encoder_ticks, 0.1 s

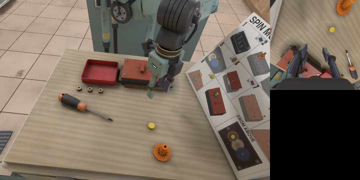R joints -74 109 74 96 69 102 105, 679 188 106, 1 0 -100, 75 -66 1, 48. Torso joints 563. Base. Camera 1032 135 516, -63 -3 -78, -14 99 7
1203,3292,2893,3138,2833,3209,3242,48,563,0,0,2048

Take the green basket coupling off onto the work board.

1113,3294,2836,3233,2789,3228,3218,48,563,0,0,2048
